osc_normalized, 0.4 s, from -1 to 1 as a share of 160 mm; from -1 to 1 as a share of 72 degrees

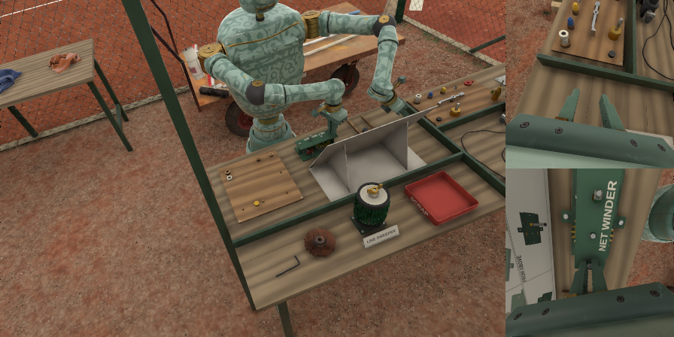R 466 113 67, 1 1 -100, -96 -26 -1, 9. L 525 417 75, 4 63 -77, 100 -7 0, 37. Base. Camera 1354 -483 1025, -66 16 -73, 39 91 -15

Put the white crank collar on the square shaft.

[-0.001, 0.002, 0.000, -0.002, 0.002, -0.081, 0.56, 0.000, 0.000, 0.000, 0.000, 0.000, 0.000, 0.32, 0.000, 0.000, 0.000]
